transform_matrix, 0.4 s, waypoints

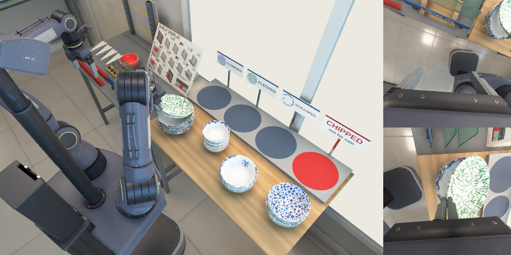R 443 31 191, 22 -6 -97, 94 -25 23, 4. L 330 309 383, 0 0 -100, 0 -100 0, 110. Base. Camera -150 -604 1084, 50 38 -78, 56 -83 -5
right matrix: 0.256 0.941 0.221 0.443 0.967 -0.249 -0.060 0.031 -0.002 0.229 -0.973 0.191; gripper: 0.004
left matrix: 1.000 0.000 -0.002 0.330 0.000 -1.000 -0.002 0.309 -0.002 0.002 -1.000 0.383; gripper: 0.110
base: 0.000 0.000 0.000

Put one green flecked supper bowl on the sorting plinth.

right matrix: 0.256 0.945 0.206 0.445 0.967 -0.250 -0.053 0.031 0.002 0.213 -0.977 0.222; gripper: 0.000
left matrix: 1.000 0.000 -0.001 0.330 0.000 -1.000 -0.001 0.309 -0.001 0.001 -1.000 0.383
base: 0.000 0.000 0.001
